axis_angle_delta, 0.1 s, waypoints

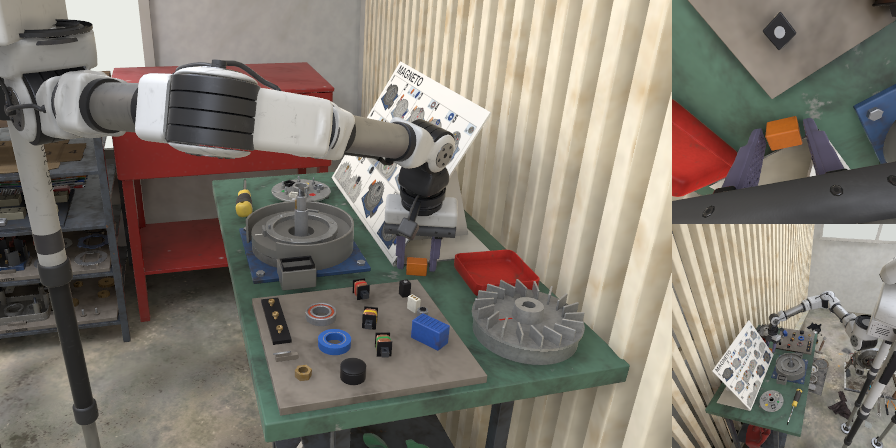R 783 41 13, 4 22 -97, -99 13 -1, 42. Base. Camera 636 -888 519, 1 90 -43, 100 0 2

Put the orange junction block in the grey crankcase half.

position: 0.0 0.0 0.0; rotation: 0.00 -0.08 -1.00 0.5; gripper: 0.2
base: 0.0 0.0 0.0
